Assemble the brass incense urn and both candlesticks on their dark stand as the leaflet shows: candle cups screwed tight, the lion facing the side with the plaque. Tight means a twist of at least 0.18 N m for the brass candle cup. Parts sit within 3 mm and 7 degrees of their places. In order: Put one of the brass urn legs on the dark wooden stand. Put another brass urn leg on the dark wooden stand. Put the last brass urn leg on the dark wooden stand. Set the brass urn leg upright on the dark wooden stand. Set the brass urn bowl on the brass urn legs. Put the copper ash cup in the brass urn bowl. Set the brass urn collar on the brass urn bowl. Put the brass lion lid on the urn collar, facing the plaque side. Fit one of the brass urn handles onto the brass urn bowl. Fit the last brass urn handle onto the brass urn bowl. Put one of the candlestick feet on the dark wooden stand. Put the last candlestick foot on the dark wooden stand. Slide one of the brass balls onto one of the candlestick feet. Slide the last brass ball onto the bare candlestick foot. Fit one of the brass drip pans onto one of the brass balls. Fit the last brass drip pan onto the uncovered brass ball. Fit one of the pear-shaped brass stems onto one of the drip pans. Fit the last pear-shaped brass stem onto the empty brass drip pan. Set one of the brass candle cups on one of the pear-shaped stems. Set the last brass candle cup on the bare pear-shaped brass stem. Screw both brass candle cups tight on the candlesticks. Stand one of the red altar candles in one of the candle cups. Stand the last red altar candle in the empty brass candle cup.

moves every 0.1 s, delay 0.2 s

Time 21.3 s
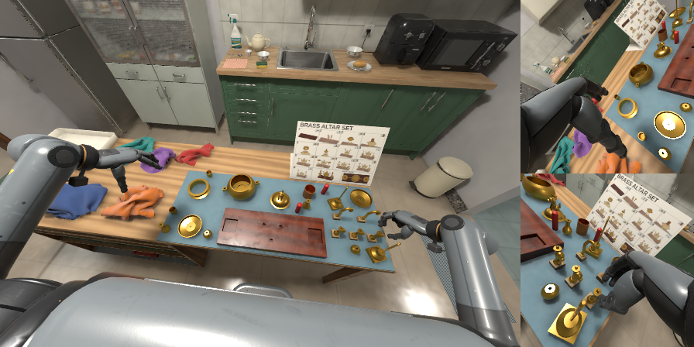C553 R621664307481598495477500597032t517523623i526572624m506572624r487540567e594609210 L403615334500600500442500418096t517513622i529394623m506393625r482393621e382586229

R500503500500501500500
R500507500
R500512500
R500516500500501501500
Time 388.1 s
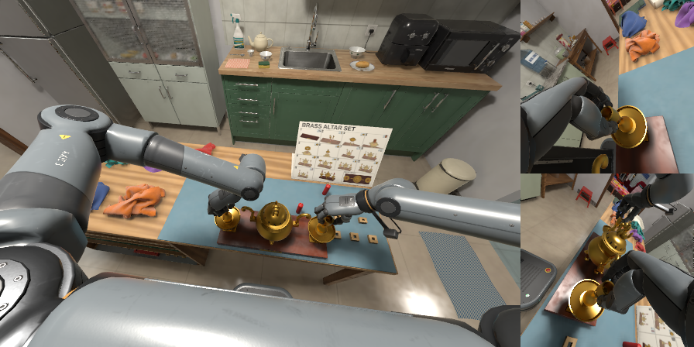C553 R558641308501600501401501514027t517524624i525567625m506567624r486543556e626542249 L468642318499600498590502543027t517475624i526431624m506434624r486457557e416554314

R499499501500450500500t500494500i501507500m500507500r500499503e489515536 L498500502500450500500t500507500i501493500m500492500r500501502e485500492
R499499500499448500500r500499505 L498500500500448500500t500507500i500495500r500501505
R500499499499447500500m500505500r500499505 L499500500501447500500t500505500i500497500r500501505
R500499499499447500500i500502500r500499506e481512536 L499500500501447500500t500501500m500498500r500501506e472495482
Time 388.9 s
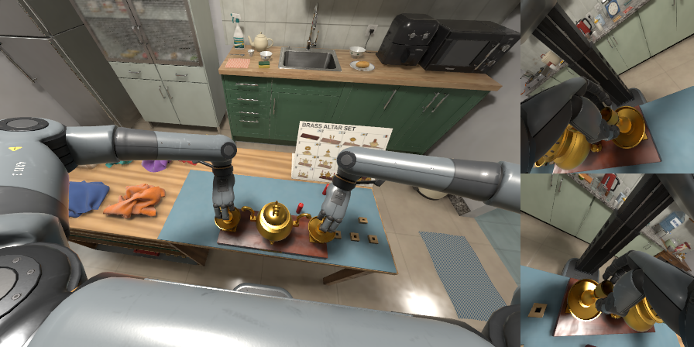C553 R558640308498600501480500402041t516518624i526575625m506576624r487541565e614554276 L467642318498600498461501592041t517482624i526424624m506424624r487460566e397553301

R500500500500447499500t500502500i500499500m500499500r500500501 L499500500501447500500t500499500m500501500e473484468
R500500500500449499500t500505500i500495500m500495500 L499500500501449500500t500495500i500504500m500505500
R500500500501452499500t500505500 L499500499501452500500
R500500500501462499500t500505500i500496500m500495500e494495507 L501500499501462499500t500495500i500504500m500505500
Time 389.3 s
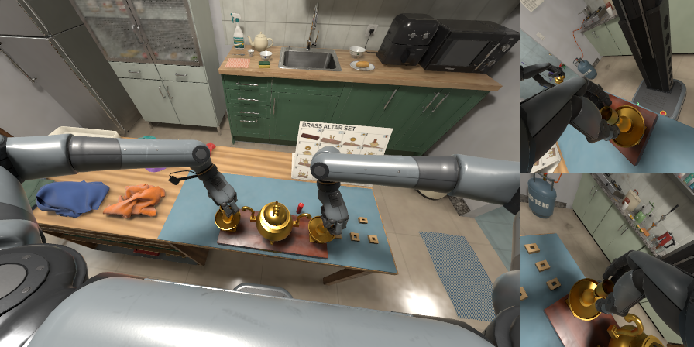C553 R558640308498600499555500416038t516520624i526574625m506574624r487540567e608554284 L467642318498600497407499538039t517481624i526425624m506426624r487460566e386547288

R500500500500481499500t500504500i500496500m500495500 L502499499501481498500t500496500i500504500m500505500
R500500500500494499500t500504500i500496500m500495500 Lt500496500m500505500
Rt500504500i500501500m500495500 L500500501500499500500t500496500i500503500m500505500
Rt500504500i500501500m500501500 L500500501t500496500i500504500m500499500
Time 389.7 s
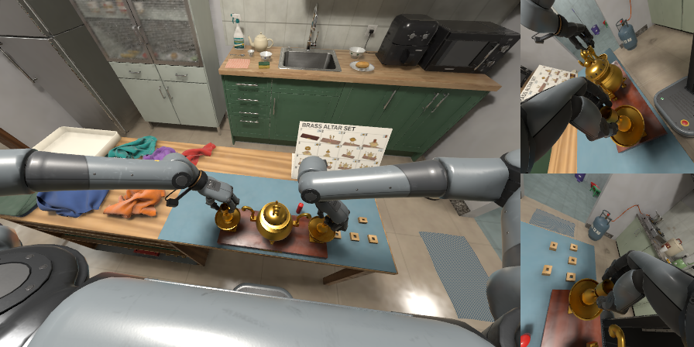C553 R558640309499600499580500440028t517524624i526570625m506569625r487540567e606553287 L468642318499600497400500504029t517476624i526430624m506431625r487460566e382544283

Rt500501500i500499500m500499500 Lt500501500
R500500500t501505499i500496500m500496499r500500499 Lt500498499i500499500m500502499
Rt501509498i499493499m500493498r500500497 Lt500493499i500501500m500505499r500500499
Rt501511497m500493497 Lt500493499r500500497
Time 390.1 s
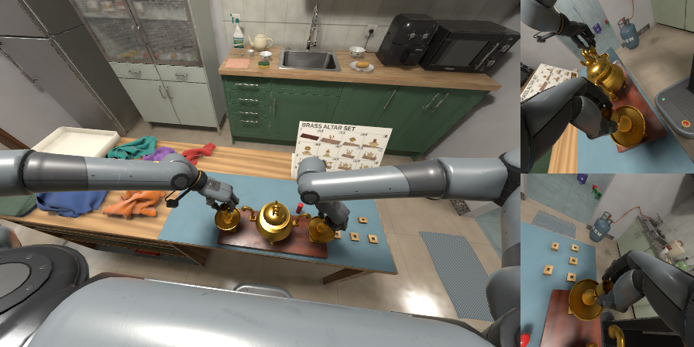C553 R558640308500600500580500440026t516527624i526570625m506568625r487540567e606553287 L468642318499600497400499504027t517475624i525432625m506431625r487460566e382544282

Rr500500497 Lt500493498i500504499m500505499
Rt502512497i499493499m500493498r500500497 Lt501493498r500500497
R500500501500509500500r500500497 L500501500500509500500t501491498i500505499m500506498r500500497
R501500501500527500500r500500497 L500501501500527500500r500500497
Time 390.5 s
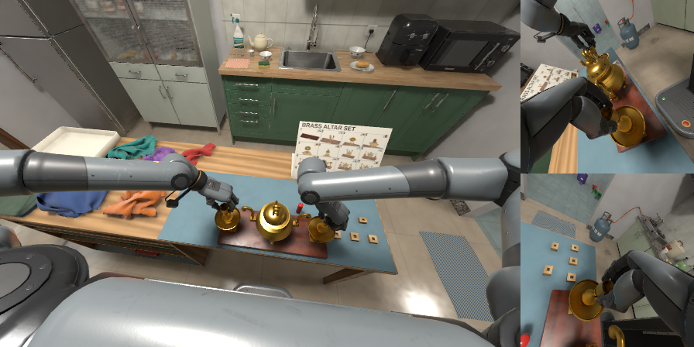C553 R558640308500600500580500440023t516528623i525568625m506567624r487540563e606553287 L468642318499600497400499504024t517473623i525432624m506433625r487460563e382544282

R501500501500541500500t501508498i500495498m500494498r500500497 L500500501500541500500r500500497e516510526
R501500501500549500500t501509498 L500500501499548499500t500491498m500506498r500500497
R501500501500552501500t502511497i500494498m500494498r500501498 L501500500499552500500t500490498i500506499m500507498
R501500500500553501500t502512497m500493498r500501498 L501500500500553500500t500489498r500499498e528513532
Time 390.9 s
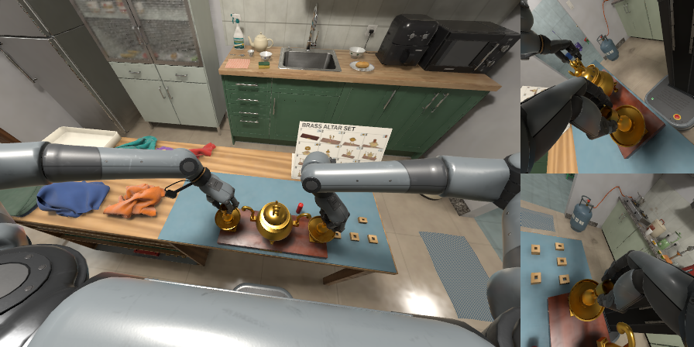C553 R558641308500600500538500407023t516527624i525568625m506567625r487540559e609555283 L467642318499600498416501555023t517472623i525432625m506433625r487460559e388549291

R501500500500553500500e517494479 L501500500500552500500t500489497
R501500500500553500500r500501499 L500500500500552501500t500488497r500499499
R501500500500553501500 L500500500500553501500r500499499
R501500499500553501500 L500500500500553501500e529503521
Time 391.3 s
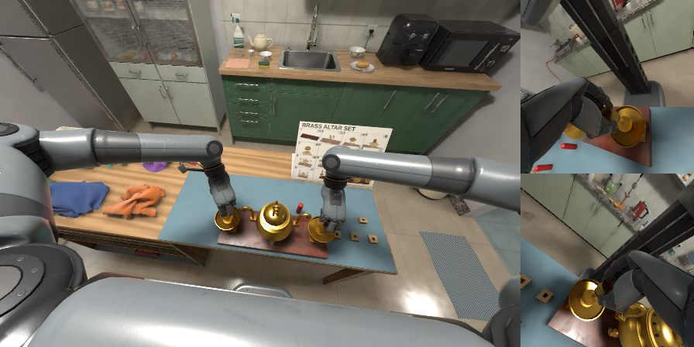C553 R558640308500600500460500408023t516528623i525568624m506566625r487542557e616553274 L467642318500600498481501598023t517473624i525432625m506434625r487459557e400554304

R500500499500553500500 L500500500500553501500
R500500499500553500500e515481463 L500500499500553500500
R500500499501552500500 L500500499500551500500
R500500500501548500500 L500500499501547500500e515496508
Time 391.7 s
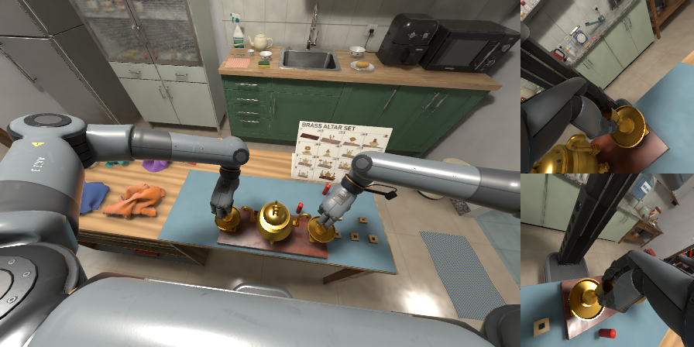C553 R558640308500600500411500455023t516528623i525568624m506566625r487542557e623547259 L467642318499600498549502587023t517473624i525432625m506434625r487458557e411555311

R501500500501544500500 L499500499501544500500
R500500500501532501500 L500500500501531500500
R499500499501514501500 L500500500500514500500
R499500500
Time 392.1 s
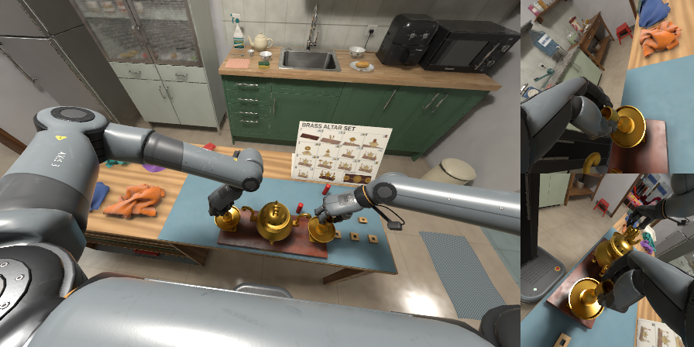C553 R558641308501600501402501522023t517528623i525568624m506566625r487542557e627541247 L468642318500600499593501537023t517473624i525433625m506434625r487458557e416554314

L499500500
R500500500500500500500
hold
Rt501508498i500496499m500496498 Lt500492498i500503499m500504498r500499500
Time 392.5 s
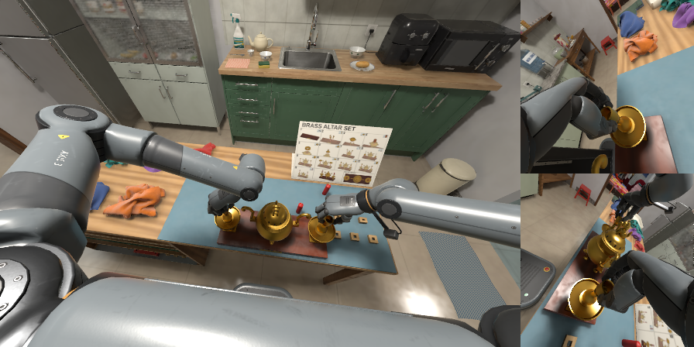C553 R558641308501600501404500528023t517527623i525568624m506566625r487542557e626541246 L468642318500600498595501531023t517473624i525433625m506434625r487458557e416553313

Rt500502500i500499500m500499500 Lt500498500i500501500m500501500r500499500
R500500500500497500500t500499500i500501500m500501500 L499500500501496500500t500501500i500499500m500499500r500501500
R500500500500482500500t500499500i500501500m500501500 L499500500501482501500t500501500i500498500m500498500r500501500
R500500500499467500500t500498500i500502500m500502500 L499500500500467501500t500501500i500498500m500498500
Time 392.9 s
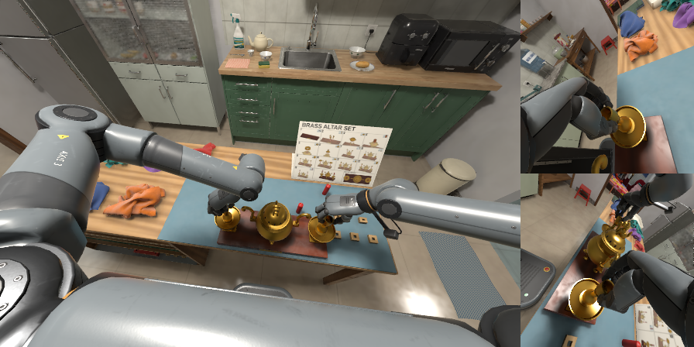C553 R558641308501600501403500523026t517526624i526569625m506567625r487542557e627541246 L467642318500600499593501536026t517475624i525432625m506433625r487458557e416553314

R499500500499458500500t500497500i500502500m500502500 L499501501499458500500t500501500i500497500m500497500
R498500501499452500500t500494500i501506500m500507500r500499502e490515535 L499500501499452500500t500505500i501494500m500493500r500500502e487501493
R498499500499448500500t500493500i501506500m500508499r500499505 L499500500500448500500t500507500i501494500m500492500r500501505
R499499499499447499500i500504500m500506500r500498506 L499500500500447500500t500505500r500500506
